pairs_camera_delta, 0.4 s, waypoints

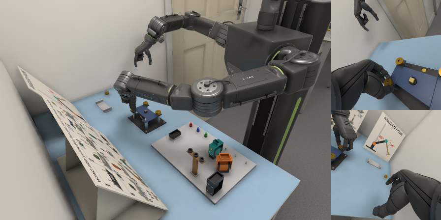R -117 -239 1055, 4 82 58, -96 20 -22, 42, tips 13 2 105, 12 76 106, 5 37 62, -8 34 56, -18 33 50. L -142 -9 900, 4 81 58, 22 56 -80, 15, tips 14 -27 104, 19 -55 105, 3 -54 105, -8 -36 47, -18 -35 43. Base. Camera 557, -4 -82 -57

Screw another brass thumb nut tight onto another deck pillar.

R: position x=+0 y=+0 z=+0 rotation rx=+0.1 ry=+0.0 rz=+0.0 grip=+1 thumb thumb_x=+0 thumb_y=+0 thumb_z=+0 index index_x=+0 index_y=+0 index_z=+0 middle middle_x=+0 middle_y=+0 middle_z=+0 ring ring_x=+0 ring_y=+0 ring_z=+0 little little_x=+0 little_y=+0 little_z=+0 | L: position x=-1 y=-1 z=+1 rotation rx=-0.1 ry=+0.1 rz=-0.2 grip=+2 thumb thumb_x=+0 thumb_y=+2 thumb_z=+0 index index_x=-1 index_y=-2 index_z=+0 middle middle_x=+0 middle_y=-2 middle_z=+0 ring ring_x=+0 ring_y=+0 ring_z=+0 little little_x=+0 little_y=+0 little_z=+0 | base forward=+0 left=+0 turn_left=+0.0
